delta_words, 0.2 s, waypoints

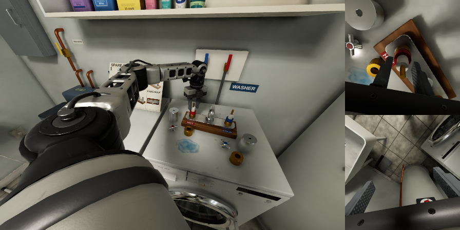R 439 54 -155, 0 100 0, -58 0 82, 110. L 118 361 541, 0 100 0, 92 0 38, 36. Base. Head 55 38. Camera 474, 0 61 79, 100 0 0

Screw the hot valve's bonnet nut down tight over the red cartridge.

R right 0 L left 1 up 35 near 4 cw 2 B500500500
